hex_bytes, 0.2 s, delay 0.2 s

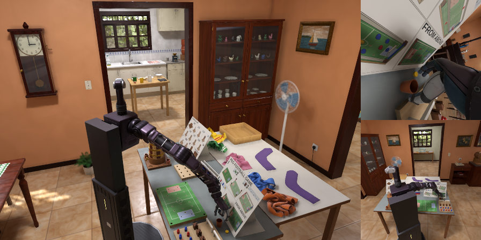R 221 1065 1083, -22 94 -26, 76 0 -65, 56, tips 13 5 104, 20 73 106, 5 73 106, -8 34 55, -18 33 50. Base. Camera 1127, -1 38 93, 100 2 0

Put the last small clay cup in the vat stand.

8037F77FE8008008004ED800800800800800800800800800800800800800800800800800800
